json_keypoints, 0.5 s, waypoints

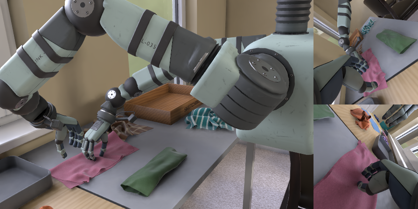R 590 92 752, 3 4 -100, 12 99 5, 20, tips 13 26 102, 18 57 104, 3 60 104, -10 58 102. L 510 250 871, 1 -6 -100, -17 98 -6, 40, tips 13 -13 104, 18 -66 105, 3 -66 105, -10 -66 102. Base. Camera -79 681 1223, 55 -77 -33, -82 -57 -4
{"right": {"points": [586.3, 86.6, 871.6, 587.7, 72.1, 750.9, 592.3, 111.6, 752.7], "thumb": [12.7, 26.3, 102.3], "index": [17.7, 57.2, 104.3], "middle": [3.2, 60.1, 104.0], "ring": [-10.3, 58.2, 102.2]}, "left": {"points": [509.5, 256.6, 990.6, 505.1, 279.3, 869.1, 515.3, 220.1, 872.6], "thumb": [12.5, -12.9, 104.4], "index": [17.7, -65.9, 105.3], "middle": [3.3, -65.5, 105.4], "ring": [-10.4, -66.4, 102.3]}, "base": [0.0, 0.0, 0.000]}

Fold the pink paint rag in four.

{"right": {"points": [585.8, 86.1, 866.5, 587.3, 83.2, 746.1, 589.6, 103.0, 747.3], "thumb": [13.9, 39.5, 99.4], "index": [16.8, 47.9, 102.9], "middle": [3.3, 51.9, 104.2], "ring": [-10.3, 51.6, 102.2]}, "left": {"points": [510.1, 257.3, 990.1, 505.7, 279.8, 868.6, 515.9, 220.7, 872.1], "thumb": [12.7, -12.7, 104.4], "index": [17.7, -66.2, 105.3], "middle": [3.3, -65.9, 105.4], "ring": [-10.5, -66.2, 102.2]}}
